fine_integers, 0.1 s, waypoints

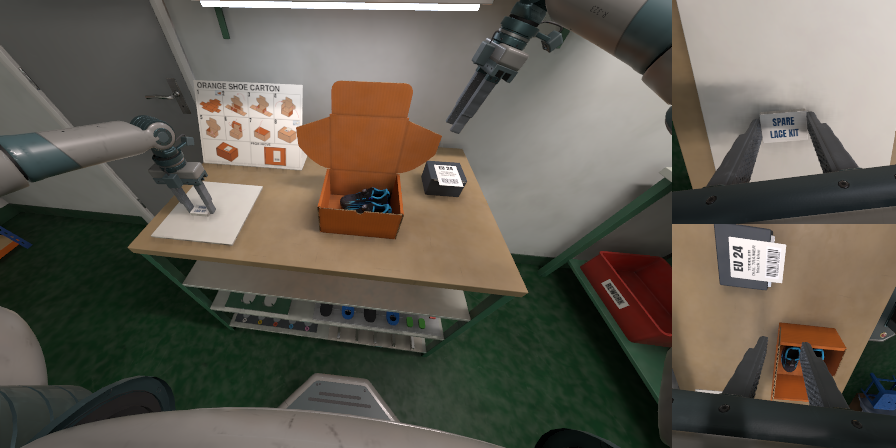R 737 -239 281, -3 26 -97, -100 4 4, 44. L 611 501 21, -1 0 -100, 6 -100 0, 59. Base. Head 6 49. Camera 134 9 545, 65 6 -75, 10 -100 0
73696,-23941,28067,-20439,21472,3090,4402,61105,50128,2130,31384,935,-83,5893,0,0,0,984,8496

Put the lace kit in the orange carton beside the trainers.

73694,-23912,28076,-20605,21324,3051,4311,61090,49609,6665,31410,791,16,4828,19,-47,3,1043,8490
